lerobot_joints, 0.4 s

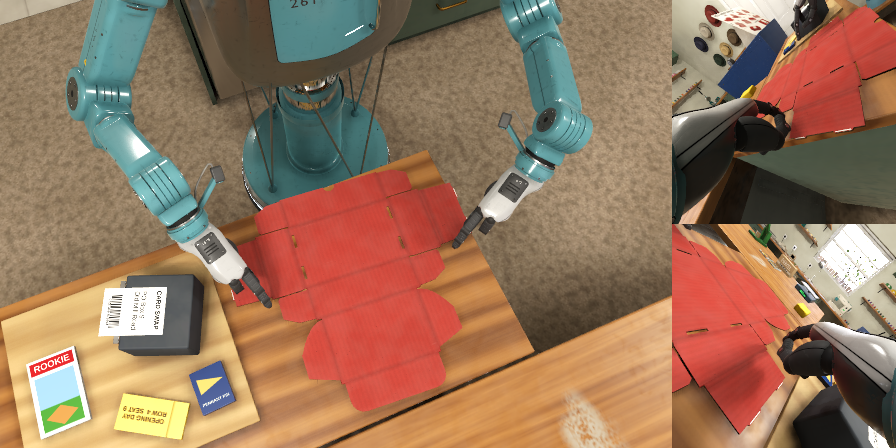R joints 9 37 -1 118 38 -64 3, 492 -302 32, 17 5 -98, 95 27 17, 0, tips 33 78 95, 29 110 121, 5 41 64. L joints 39 27 -29 89 65 -64 -37, 548 135 10, 9 -15 -98, -49 85 -18, 0, tips 33 -78 94, 29 -110 121, 5 -41 64. Torso joints 268. Base. Camera 784 -237 930, -34 13 -93, 37 93 -1
{"right_j1.pos": 9.1, "right_j2.pos": 37.0, "right_j3.pos": -1.2, "right_j4.pos": 118.0, "right_j5.pos": 38.1, "right_j6.pos": -64.4, "right_j7.pos": 2.7, "right_grip.pos": 0, "right_thumb_x.pos": 32.5, "right_thumb_y.pos": 77.6, "right_thumb_z.pos": 94.9, "right_index_x.pos": 29.0, "right_index_y.pos": 110.0, "right_index_z.pos": 121.3, "right_middle_x.pos": 5.1, "right_middle_y.pos": 40.7, "right_middle_z.pos": 63.5, "left_j1.pos": 39.5, "left_j2.pos": 27.3, "left_j3.pos": -29.2, "left_j4.pos": 88.7, "left_j5.pos": 64.8, "left_j6.pos": -64.4, "left_j7.pos": -37.5, "left_grip.pos": 0, "left_thumb_x.pos": 32.5, "left_thumb_y.pos": -77.8, "left_thumb_z.pos": 94.5, "left_index_x.pos": 28.6, "left_index_y.pos": -109.7, "left_index_z.pos": 121.1, "left_middle_x.pos": 5.2, "left_middle_y.pos": -40.6, "left_middle_z.pos": 63.7, "t1.pos": 267.9, "forward.pos": 0.0, "left.pos": 0.0, "turn_left.pos": 0.0}

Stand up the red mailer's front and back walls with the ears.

{"right_j1.pos": 7.4, "right_j2.pos": 35.3, "right_j3.pos": -2.1, "right_j4.pos": 116.5, "right_j5.pos": 35.1, "right_j6.pos": -61.7, "right_j7.pos": 2.7, "right_grip.pos": 0, "right_thumb_x.pos": 32.5, "right_thumb_y.pos": 77.5, "right_thumb_z.pos": 94.8, "right_index_x.pos": 29.1, "right_index_y.pos": 110.1, "right_index_z.pos": 121.2, "right_middle_x.pos": 5.1, "right_middle_y.pos": 40.2, "right_middle_z.pos": 64.1, "left_j1.pos": 39.5, "left_j2.pos": 27.3, "left_j3.pos": -29.2, "left_j4.pos": 88.7, "left_j5.pos": 64.8, "left_j6.pos": -64.5, "left_j7.pos": -37.5, "left_grip.pos": 0, "left_thumb_x.pos": 32.5, "left_thumb_y.pos": -77.8, "left_thumb_z.pos": 94.5, "left_index_x.pos": 28.8, "left_index_y.pos": -109.6, "left_index_z.pos": 121.3, "left_middle_x.pos": 5.2, "left_middle_y.pos": -40.6, "left_middle_z.pos": 63.6, "t1.pos": 267.9, "forward.pos": -0.1, "left.pos": 0.0, "turn_left.pos": 0.0}
